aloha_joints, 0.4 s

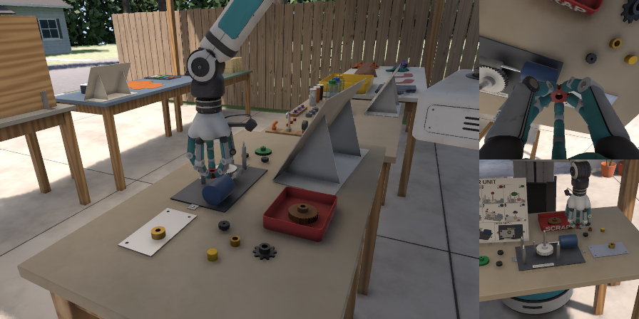R joints -26 49 91 0 40 -42, 584 262 114, 0 0 -100, 38 93 0, 25, tips 0 -19 146, 18 -6 145, 12 16 146, -13 17 146, -20 -7 146. Torso joints 832. Camera 44 775 438, 61 -70 -37, -76 -65 -3
[-0.460, 0.855, 1.585, 0.006, 0.697, -0.726, 0.16, 0.000, -0.019, 0.146, 0.018, -0.006, 0.145, 0.012, 0.016, 0.146, -0.013, 0.017, 0.146, -0.020, -0.007, 0.146, 0.832]

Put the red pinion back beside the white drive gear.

[-0.311, 0.831, 1.524, -0.001, 0.784, -0.870, 0.06, 0.000, -0.009, 0.140, 0.003, 0.000, 0.137, 0.002, 0.003, 0.137, -0.004, 0.004, 0.138, -0.002, 0.000, 0.136, 0.832]
